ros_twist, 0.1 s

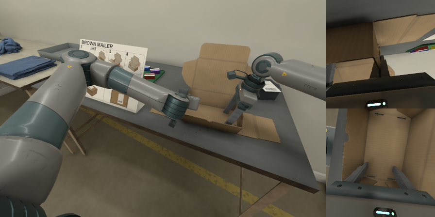R 654 -78 17, 0 21 -98, 100 1 0, 92. L 693 114 66, 90 1 -43, -1 100 0, 2. Base. Head 20 39. Camera 131 30 439, 73 27 -63, 35 -94 0

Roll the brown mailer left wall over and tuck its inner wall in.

right_twist: {linear: {x: 0.002, y: -0.002, z: 0.055}, angular: {x: 0.00, y: 0.00, z: 0.00}}
right_gripper: {position: 0.092}
left_twist: {linear: {x: 0.000, y: 0.000, z: 0.000}, angular: {x: 0.00, y: 0.00, z: 0.00}}
left_gripper: {position: 0.000}
cmd_vel: {linear: {x: 0.000, y: 0.000}, angular: {z: 0.00}}
head: {pan: 0.00, tilt: 0.00}
